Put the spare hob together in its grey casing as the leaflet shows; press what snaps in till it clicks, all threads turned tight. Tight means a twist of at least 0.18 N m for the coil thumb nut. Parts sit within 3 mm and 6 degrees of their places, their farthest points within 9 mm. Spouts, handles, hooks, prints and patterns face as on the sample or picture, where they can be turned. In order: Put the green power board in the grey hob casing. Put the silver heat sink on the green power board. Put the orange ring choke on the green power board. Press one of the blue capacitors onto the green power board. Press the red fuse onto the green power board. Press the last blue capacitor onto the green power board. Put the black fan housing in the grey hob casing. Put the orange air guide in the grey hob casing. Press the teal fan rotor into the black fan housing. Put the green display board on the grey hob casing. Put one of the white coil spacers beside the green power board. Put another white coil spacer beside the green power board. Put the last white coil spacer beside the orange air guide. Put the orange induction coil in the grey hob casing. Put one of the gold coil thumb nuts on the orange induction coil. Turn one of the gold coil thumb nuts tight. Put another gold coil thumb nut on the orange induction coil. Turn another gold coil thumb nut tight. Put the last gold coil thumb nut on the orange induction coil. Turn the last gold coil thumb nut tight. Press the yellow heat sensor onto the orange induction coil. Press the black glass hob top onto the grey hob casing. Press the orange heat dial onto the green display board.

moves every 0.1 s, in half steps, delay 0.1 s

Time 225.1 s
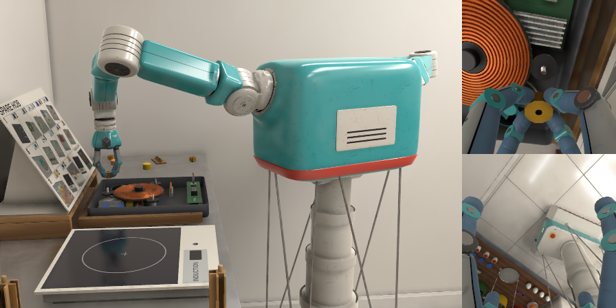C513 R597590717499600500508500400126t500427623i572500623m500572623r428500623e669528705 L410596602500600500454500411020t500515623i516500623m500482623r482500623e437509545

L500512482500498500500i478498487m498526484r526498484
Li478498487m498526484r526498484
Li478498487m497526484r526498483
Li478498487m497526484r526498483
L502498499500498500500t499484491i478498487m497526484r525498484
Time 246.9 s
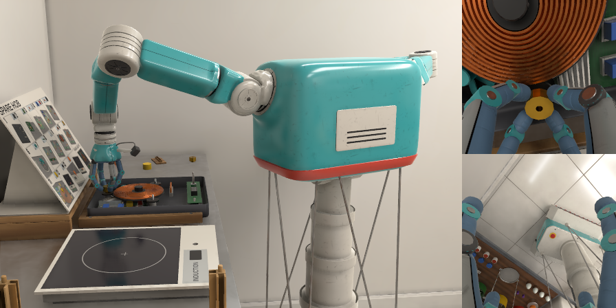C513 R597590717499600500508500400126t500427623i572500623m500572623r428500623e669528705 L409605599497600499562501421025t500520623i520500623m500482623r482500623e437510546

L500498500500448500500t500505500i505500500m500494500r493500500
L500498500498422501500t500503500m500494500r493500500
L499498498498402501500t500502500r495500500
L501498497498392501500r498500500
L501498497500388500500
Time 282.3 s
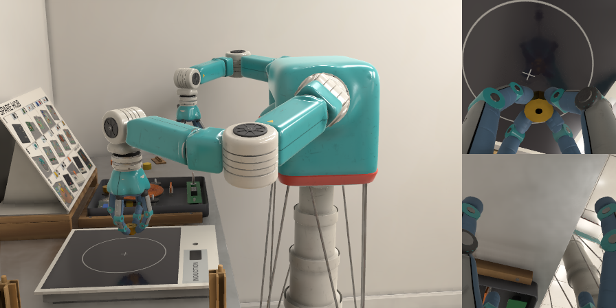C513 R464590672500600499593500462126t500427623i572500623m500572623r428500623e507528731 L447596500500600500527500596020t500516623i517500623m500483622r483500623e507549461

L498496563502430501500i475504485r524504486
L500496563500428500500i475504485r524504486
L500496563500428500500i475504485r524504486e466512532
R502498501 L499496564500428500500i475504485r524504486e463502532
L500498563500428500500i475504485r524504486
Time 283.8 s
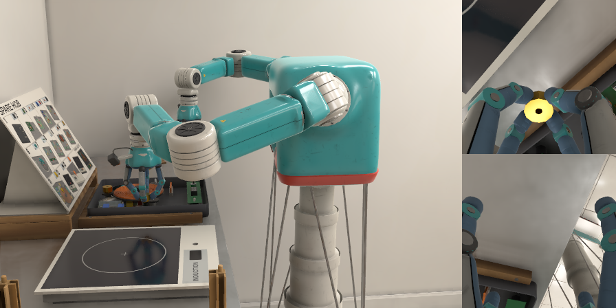C513 R464590672500600499593500462126t500427623i572500623m500572623r428500623e507528731 L445596551499600500401499487020t500516623i517500623m500483622r483500623e481553489

L500498563501428498500i476504485r524504486e476498552
L501496566503430500500i476504485r524504486e476488552
L500496570502430501500i476504485r524504486
L500498573500432500500i476504485r524504486
L500500570500438500500i476504485r524504486
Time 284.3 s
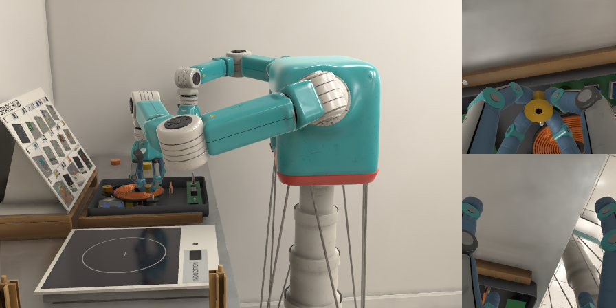C513 R464590672500600499593500462126t500427623i572500623m500572623r428500623e507528731 L444596568499600500429499429020t500516623i517500623m500483622r483500623e475553503

L500502560502450501500i476504486r524504486
L502510541502472501500i476504486r524504486
L501514526i476504486r524504486
L500508513i476504486r524504486
L502500504500500500500i476504486r524504486
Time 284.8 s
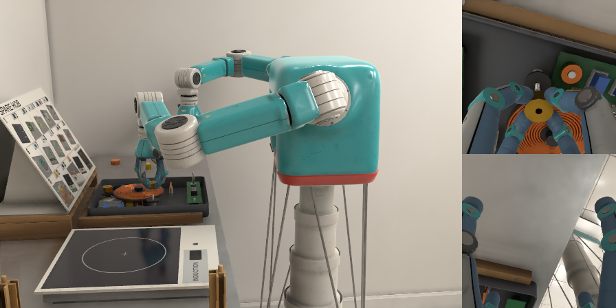C513 R464590672500600499593500462126t500427623i572500623m500572623r428500623e507528731 L444599582498600500459500409020t500516623i517500623m500483622r483500623e473555516

Li476504486r524504486
Li476504486r524504486
L503498500500498500500i476504486r524504486
L501500498498486499500i476504486r524504486
L502504497498474499500i476504486r524504486
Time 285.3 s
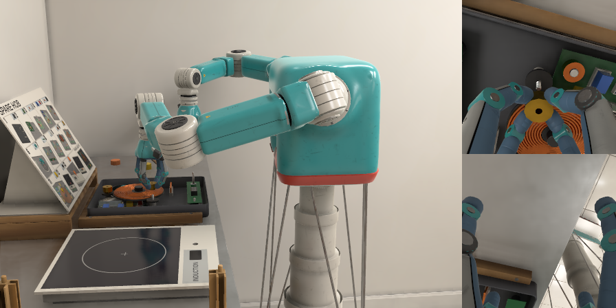C513 R464590672500600499593500462126t500427623i572500623m500572623r428500623e507528731 L444599583499600500459500409020t500516623i517500623m500483622r483500623e473556517

L504506498498466499500i476504486r524504486
L504506498497464500500i476504486r524504486
L502504497497466500500i476504486r524504486
L502506497497470500500i476504486r524504486
L501510498i476504486r524504486
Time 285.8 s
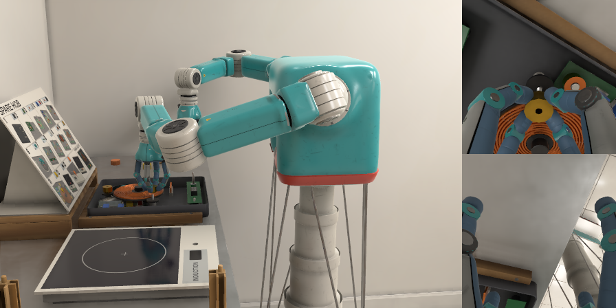C513 R464590672500600499593500462126t500427623i572500623m500572623r428500623e507528731 L444602582500600498487498401020t500516623i517500623m500483622r483500623e473558517

L503510500500496500500i476504486m500522487r524504486
L502506501i476504486r524504486
Li476504486r524504486
L503498500500500500500i476504486r524504486
Li476504486r524504486
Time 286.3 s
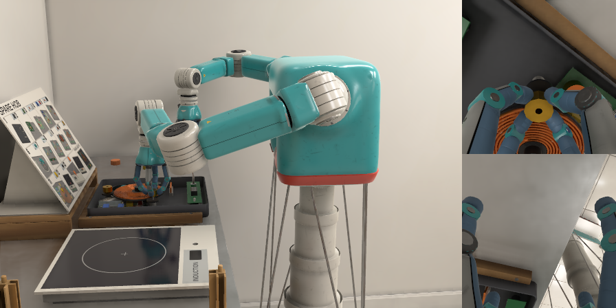C513 R464590672500600499593500462126t500427623i572500623m500572623r428500623e507528731 L444604582500600497494497400020t500516623i517500623m500483622r483500623e474559518

Li476504486r524504486
L500500500i476504486r524504486
L500504500i476504486r524504486
L502504501i476504486r524504486
L503502500500504500500i476504486r524504486
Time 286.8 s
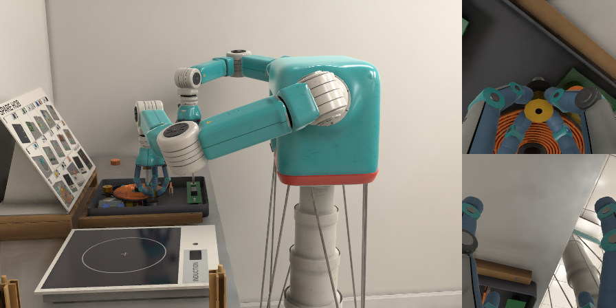C513 R464590672500600499593500462126t500427623i572500623m500572623r428500623e507528731 L444605582500600497495497400020t500516623i517500623m500483622r483500623e474559518

L503500500500524500500i476505486r524505486
L502498501500550500500i476505486r524505486
L502498501500578500500i476505486r524505486
L503498500502596501500i476505486r524505486
L503498500502602501500i476505486r524505486
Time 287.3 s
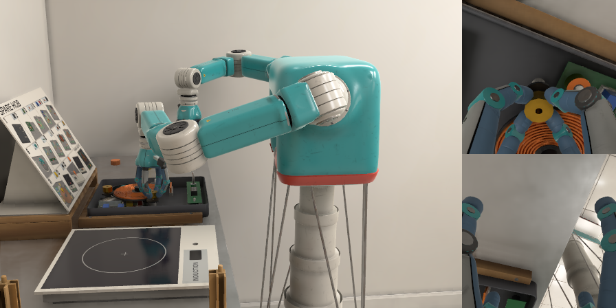C513 R464590672500600499593500462126t500427623i572500623m500572623r428500623e507528731 L444605581499600497461497408020t500516623i517500623m500483622r483500623e473558517

L503498500500604500500t500482489i476505486r524505486
L503498500500604500500i476505486r524505486
L501498498500604500500i476505486r524505486
L501498498500604500500t500482490i476505486r524505486
L501498498500604500500i476505486r524505486
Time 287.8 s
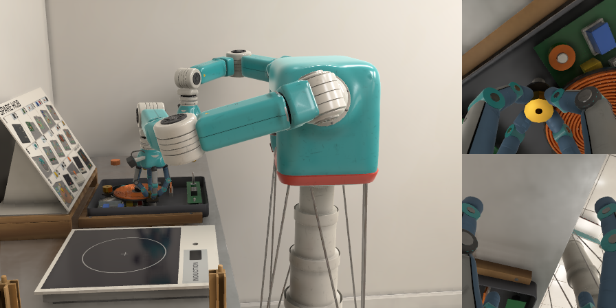C513 R464590672500600499593500462126t500427623i572500623m500572623r428500623e507528731 L444605581498600500402498479020t500516623i517500623m500483622r483500623e472553515

L501498498502604501500i476505486r524505486
L501498498502606501500i476505486r524505486
L500498500500606500500i476505486r524505486
L500498500499604502500i476505486r524505486
L500498500502604501500t500482489i476505486r524505486
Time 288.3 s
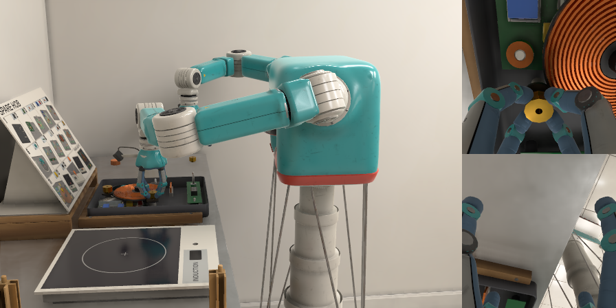C513 R464590672500600499593500462126t500427623i572500623m500572623r428500623e507528731 L444605582499600502427498568020t500516623i517500623m500483622r483500623e471549514

L500498500502604501500i476505486r524505486
L500498500502604501500t500481489i476505486r524505486
L500498500500606500500t500482490i476505486r524505486
L500496500500606500500i476505486r524505486e499498504
L500498500500604500500i476505486r524505486
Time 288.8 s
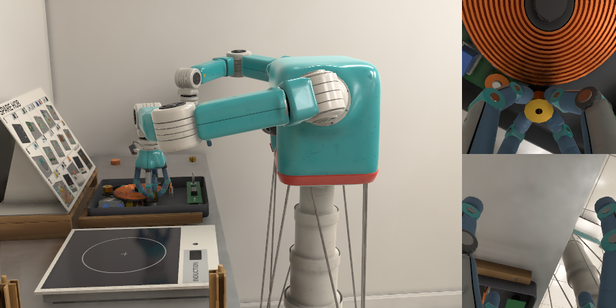C513 R464590672500600499593500462126t500427623i572500623m500572623r428500623e507528731 L444605582501600503515497599020t500516623i517500623m500483622r483500623e471546514

L500498500502604501500i476505486r524505486
L502498501502604501500i476505486r524505486
L502498501500604500500i476505486r524505486
L502496501500604500500i476505486r524505486
L502496501500604500500i476505486r524505486
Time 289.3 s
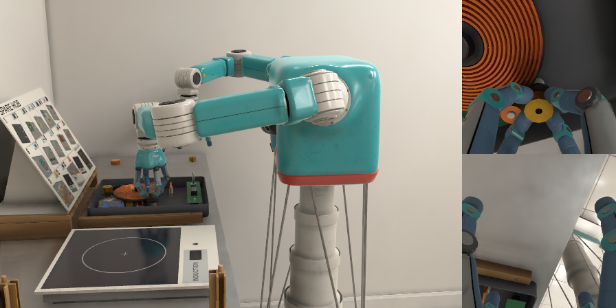C513 R464590672500600499593500462126t500427623i572500623m500572623r428500623e507528731 L444605582502600501590498544020t500516623i517500623m500483622r483500623e470545515

L502498501500606500500t500482489i476505486r524505486
L502498501500606500500i476505486r524505486
L502496501501604498500i476505486r524505486
L502496501501604498500t500482490i476505486r524505486
L502496501502594501500i476505486r524505486
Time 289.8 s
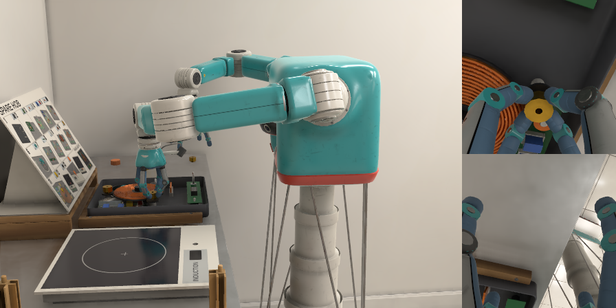C513 R464590672500600499593500462126t500427623i572500623m500572623r428500623e507528731 L444605582502600498587497452020t500516623i517500623m500483622r483500623e470543516

L502496501502560501500i476505486r524505486
Li476505486r524505486
Li476505486r524505486
Li476505486r524505486
Lt500487493i482502491m500516492r517502491
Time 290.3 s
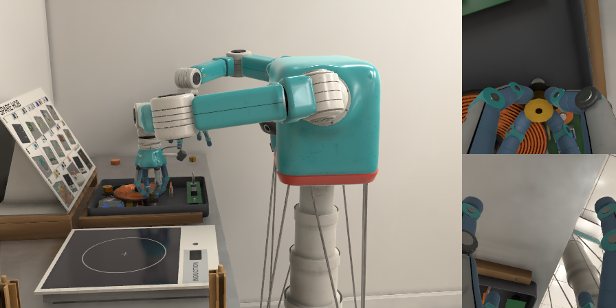C513 R464590672500600499593500462126t500427623i572500623m500572623r428500623e507528731 L444605582501600498558498418020t500516623i517500623m500483622r483500623e470542516

L502498501500498500500t500496498i495501498m500505498r505501498
L502498501500496500500t500501500i501500500m500499500r499500500
L503498500500492500500t500502500i502500500m500498500r498500500
L503498500500484500500t500503500i503500500m500497500r497500500
L503498500500466500500t500504500i504500500m500496500r496500500
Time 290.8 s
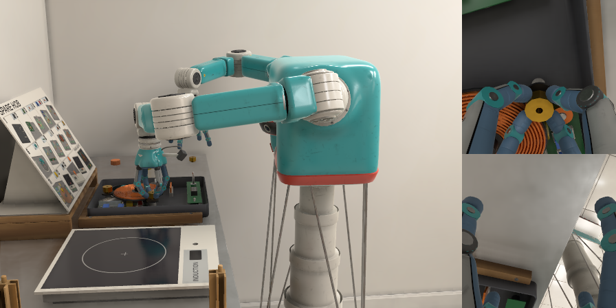C513 R464590672500600499593500462126t500427623i572500623m500572623r428500623e507528731 L444605582501600498560498420024t500519623i519500623m500481623r481500623e470542516

L503498500498446499500t500506500i506500500m500493500r494500500
L501496498498420499500m500495500
L500496500500400500500
L501498498499390502500i502500500
L503498500500388500500
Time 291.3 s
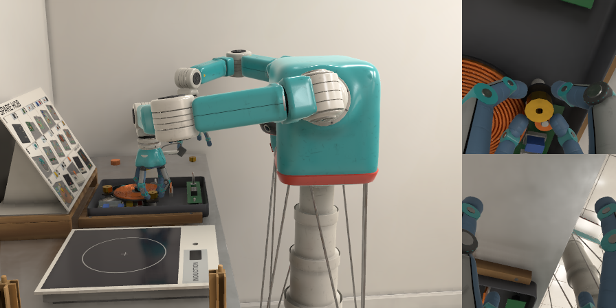C513 R464590672500600499593500462126t500427623i572500623m500572623r428500623e507528731 L444605582503600499594497467037t500525623i525500623m500475623r475500623e470543516

L502496501500390500500
L500496500500388500500e502514494
L501496498498386499500
L501496498498388499500
L501496498499388502500
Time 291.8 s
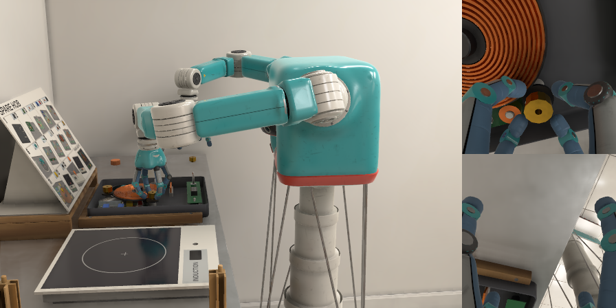C513 R464590672500600499593500462126t500427623i572500623m500572623r428500623e507528731 L444605582503600502576497565037t500526623i526500623m500474623r474500623e470546515

L503498500499388502500
L503496500500390500500
L502496501500388500500
L500498500500388500500
L502498501500388500500
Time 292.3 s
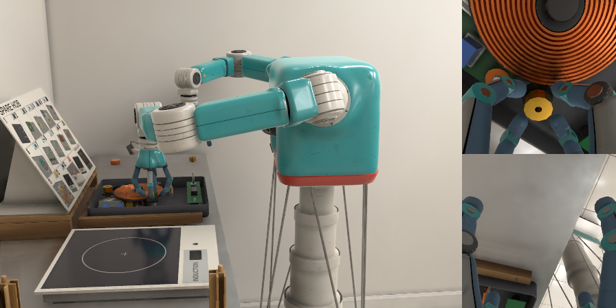C513 R464590672500600499593500462126t500427623i572500623m500572623r428500623e507528731 L444605582500600503484497599037t500526623i526500623m500474623r474500623e471547513

L503496500500388500500
L503496500500390500500
L502496501500390500500e504518505
L502498501498388499500
L500498500498388499500
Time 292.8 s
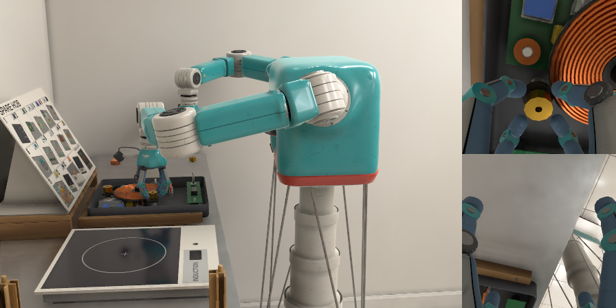C513 R464590672500600499593500462126t500427623i572500623m500572623r428500623e507528731 L444605582497600501407497537037t500526623i526500623m500474623r474500623e472551514

L501498498500388500500
L500496500500388500500
L503496500500388500500
L502496501500388500500
L502496501498388499500
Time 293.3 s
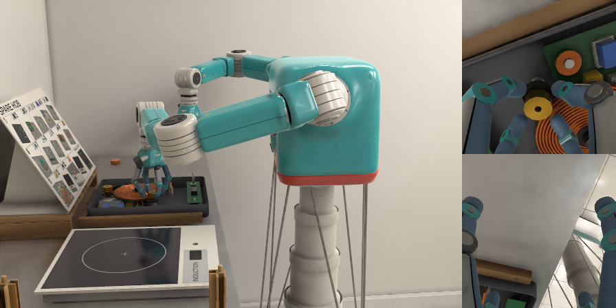C513 R464590672500600499593500462126t500427623i572500623m500572623r428500623e507528731 L444605582498600499421498439037t500526623i526500623m500474623r474500623e472555515

L500496500498388499500
L502498501500400500500
L503498500500438500500
hold
hold
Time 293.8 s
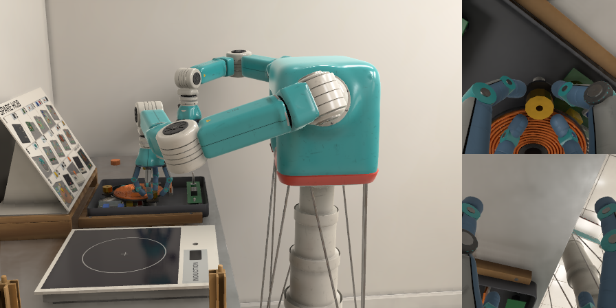C513 R464590672500600499593500462126t500427623i572500623m500572623r428500623e507528731 L444605582500600498496498400037t500526623i526500623m500474623r474500623e473558517

Lt500499500i499500500r501500500
L500496500500502500500t500495500i495500500m500504501r505500500
L500496500500504500500
L503498500500506500500t500495500i495500500m500504500r505500500
L503498500500510500500t500495500i495500500m500506500r505500500
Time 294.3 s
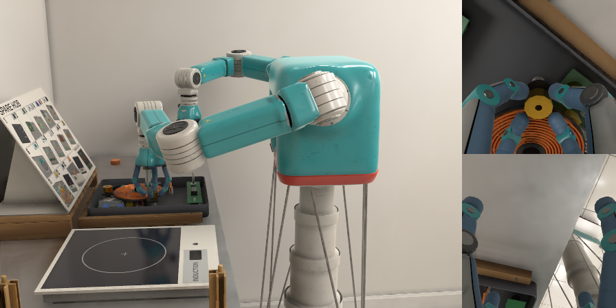C513 R464590672500600499593500462126t500427623i572500623m500572623r428500623e507528731 L444605582500600497496497400030t500521623i522500623m500477624r478500623e473558517

L501496498500516500500t500495500i495500500m500506500r505500500
L500496500499524502500t500499500i495500500m500505500r505500500
L502498501500540503500t500498499i497500499m500502499r502500499
L502498501502558501500t500491496i488500494m500512494r511500494
L503498500500582500500t500484492i479500488m500520489r520500489
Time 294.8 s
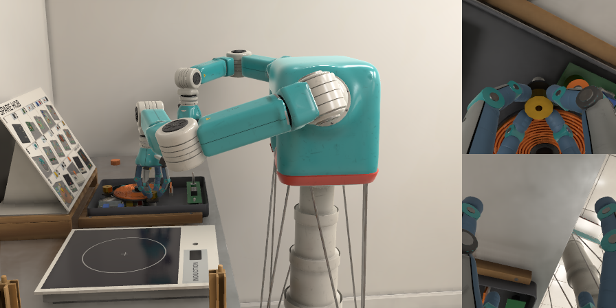C513 R464590672500600499593500462126t500427623i572500623m500572623r428500623e507528731 L444605582499600498470497405024t500519624i519500624m500481624r482500624e473557517

L502498501500600500500t500481489i474500483m500525484r525500484
L502496501500608500500i475500485m500525485r525500485
L502496501502608501500m500524486r524500486
L502496501502610501500t500483490
L502496501500610500500e499492494
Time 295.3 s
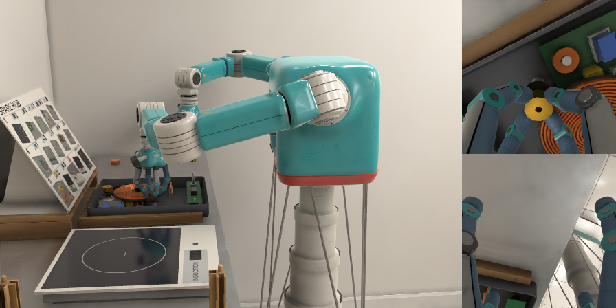C513 R464590672500600499593500462126t500427623i572500623m500572623r428500623e507528731 L444605582497600499406497467020t500517623i517500623m500483622r483500622e472553515

L502496501500610500500
L503496500500610500500
L503496500502610501500
L500496500502610501500
L500496500500610500500
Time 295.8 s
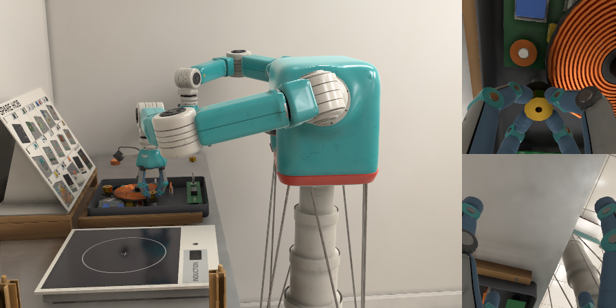C513 R464590672500600499593500462126t500427623i572500623m500572623r428500623e507528731 L444605582498600502422497562020t500517623i517500623m500483622r483500622e472550514

L500496500500610500500
L500496500502608501500
L501496498502610501500
L500496500500610500500
L500496500500612500500
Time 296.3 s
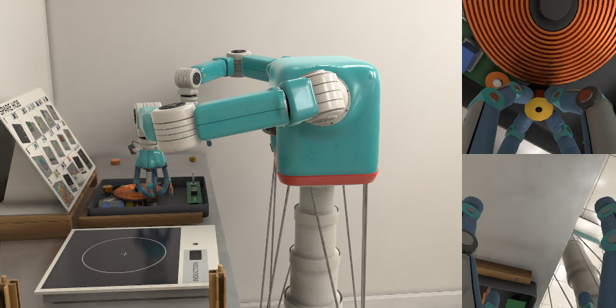C513 R464590672500600499593500462126t500427623i572500623m500572623r428500623e507528731 L444605582500600503511497599020t500517623i517500623m500483622r483500622e471547513

L502496501502610501500
L502496501502610501500
L502496501500610500500
L502496501500608500500
L502496501500610500500
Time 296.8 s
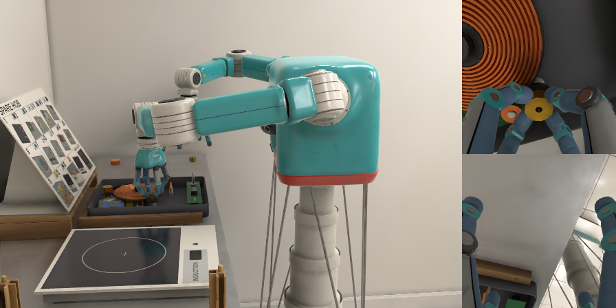C513 R464590672500600499593500462126t500427623i572500623m500572623r428500623e507528731 L444605582502600501590497543020t500517623i517500623m500483622r483500623e470544515

L502496501500612500500
L502496501500610500500
L502496501501610498500
L502496501501610498500
L503496500502602501500
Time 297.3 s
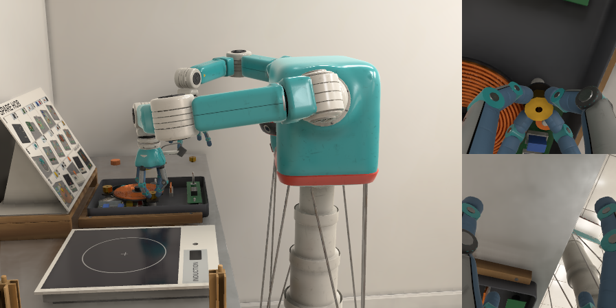C513 R464590672500600499593500462126t500427623i572500623m500572623r428500623e507528731 L444605582503600498584497446020t500517623i517500623m500483622r483500622e470542516

L503496500502564501500
L502496501500526500500
hold
hold
L502496501500496500500t500487493i481501490m500519490r519501490
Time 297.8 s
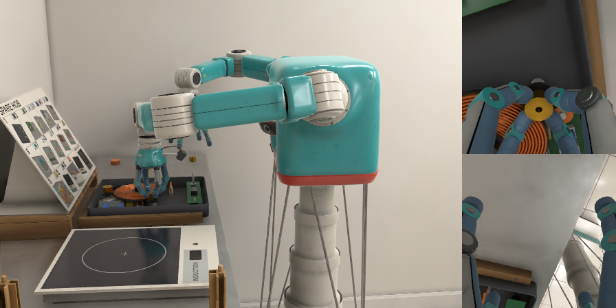C513 R464590672500600499593500462126t500427623i572500623m500572623r428500623e507528731 L444605582502600498557497418020t500517623i517500623m500483622r483500622e470541517

L502496501500494500500t500495498i493500497m500507497r507500497
L503496500500492500500t500501500i501500500m500499500r499500500
L503496500500486500500t500502500i502500500m500498500r498500500
L503498500500468500500t500503500i503500500m500497500r497500500
L501498498500448500500t500504500i504500500m500496500r497500500
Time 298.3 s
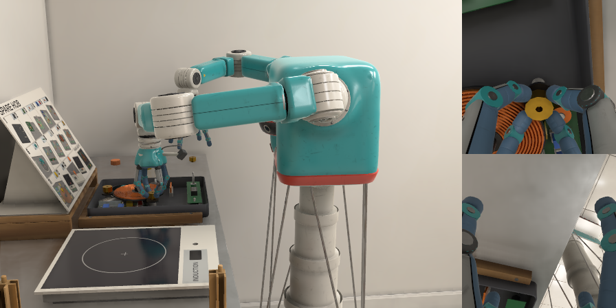C513 R464590672500600499593500462126t500427623i572500623m500572623r428500623e507528731 L444605582502600498564497424025t500519623i519500623m500481623r480500623e470541517

L500498500500422500500t500505500i506500500m500494500r494500500
L500498500500400500500t500504500r495500500e502514497
L503498500498390499500t500503500
L503498500498390499500
L501496498499388502500
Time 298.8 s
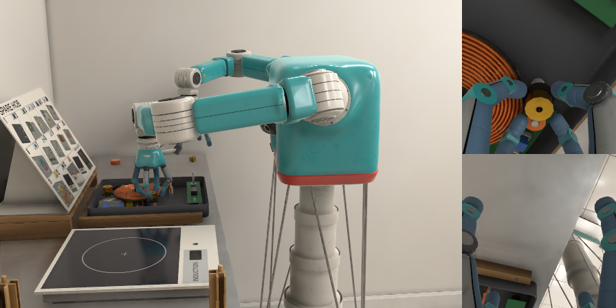C513 R464590672500600499593500462126t500427623i572500623m500572623r428500623e507528731 L444605582503600500600497495037t500525623i525500623m500475623r475500623e470544516

L501496498499388502500
L501498498500388500500
L503498500500388500500
L503496500500388500500
L503496500500386500500
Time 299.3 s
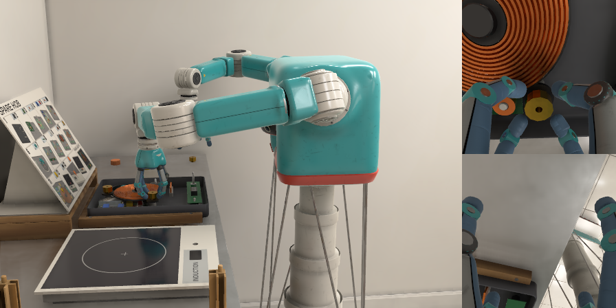C513 R464590672500600499593500462126t500427623i572500623m500572623r428500623e507528731 L444605582502600502555497583038t500525623i525500623m500474623r474500623e471545514

L500498500500388500500
L500498500500388500500
L502496501500390500500
L503496500498390499500
L503498500498388499500
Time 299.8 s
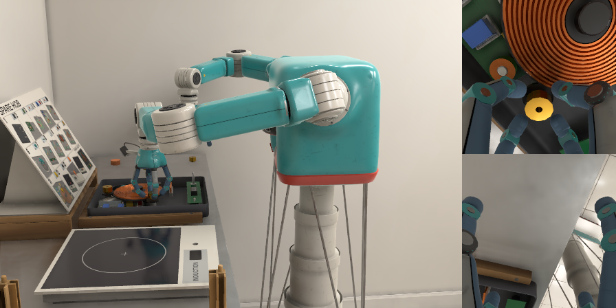C513 R464590672500600499593500462126t500427623i572500623m500572623r428500623e507528731 L444605582499600503457497590038t500526623i525500623m500474623r474500623e471548513

L502498501500386500500
L502496501500388500500e503518502
L503496500500390500500
L502498501498386499500
L502498501498388499500
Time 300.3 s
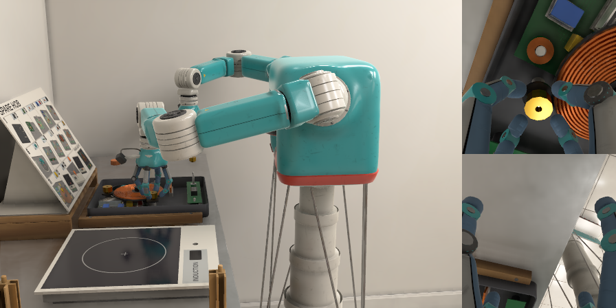C513 R464590672500600499593500462126t500427623i572500623m500572623r428500623e507528731 L444605581497600501400497509038t500526623i525500623m500474623r474500623e472551514

L502496501499388502500
L501496498499390502500
L502498501500388500500
L500498500500388500500
L500498500500388500500
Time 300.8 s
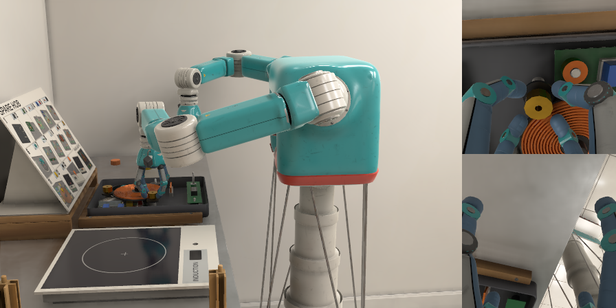C513 R464590672500600499593500462126t500427623i572500623m500572623r428500623e507528731 L444605582498600498441497419038t500526623i525500623m500474623r474500623e472555516

L503496500500394500500
L503498500500434500500
L502498501500474500500
L500496500
L501496498
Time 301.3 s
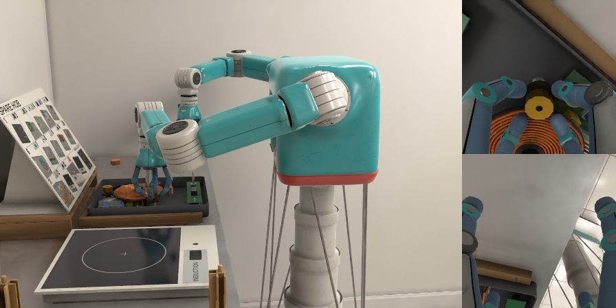C513 R464590672500600499593500462126t500427623i572500623m500572623r428500623e507528731 L444605582500600497498497400038t500526623i525500623m500474623r474500623e473558517

L501496498500502500500t500496500i496500500m500504500r504500500
Lt500495500i495500500r505500500
L502498501500504500500t500495500m500504500
L502498501500508500500t500495500i495500500m500505500r505500500
L503498500500510500500t500495500i495500500r505500500
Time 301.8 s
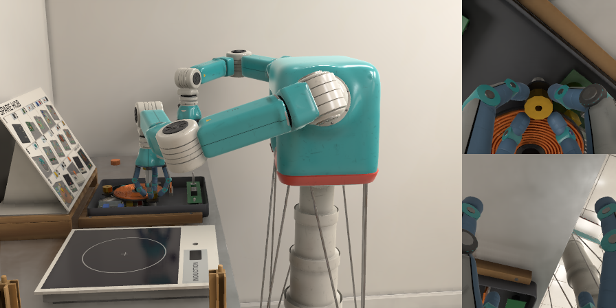C513 R464590672500600499593500462126t500427623i572500623m500572623r428500623e507528731 L444605582500600497496497400029t500520623i521500623m500478623r479500623e473558517

L503496500500514500500t500499500i495500500m500505500r505500500
L502496501500524500500t500501500i500500499m500505500r505500500
L502498501500542500500t500495498i494500497m500505498r506500497
L501498498500560500500t500487494i484500492m500513493r515500492
L501498498500582500500t500481490i475500486m500521487r523500486
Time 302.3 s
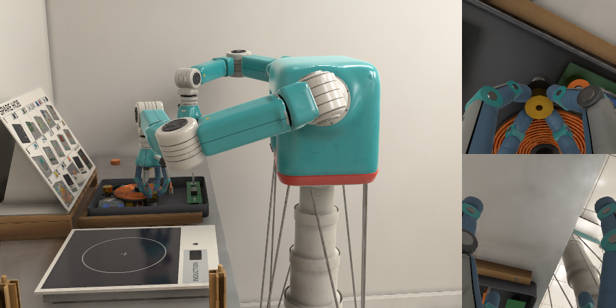C513 R464590672500600499593500462126t500427623i572500623m500572623r428500623e507528731 L444605582499600497471497404022t500519623i519500623m500483623r483500623e473557517

L503496500502600501500t500481490i474500485m500523486r524500485
L503496500502608501500t500482490
L501496498502610501500
L501496498500610500500i476500486
L501496498500610500500
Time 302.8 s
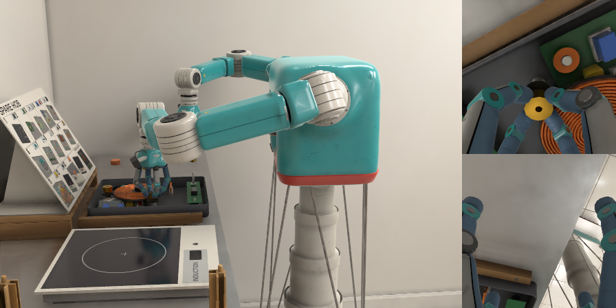C513 R464590672500600499593500462126t500427623i572500623m500572623r428500623e507528731 L444605582498600500406498466020t500517623i517500622m500483622r483500622e472553515

L500496500500612500500
L501496498502610501500e499494494
L501496498502610501500
L500496500502610501500
L500496500500610500500
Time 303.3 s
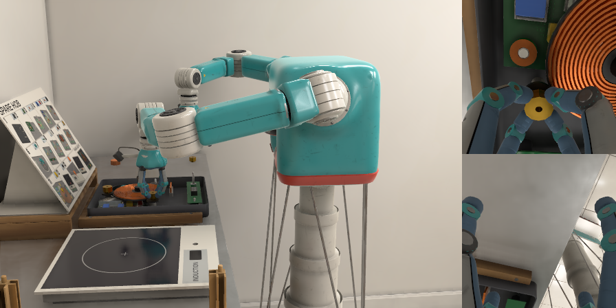C513 R464590672500600499593500462126t500427623i572500623m500572623r428500623e507528731 L444605582498600502422497562020t500517623i517500622m500483622r483500622e472550514

L500496500500610500500
L500496500502610501500
L500496500502610501500
L500496500502610501500
L502496501500610500500
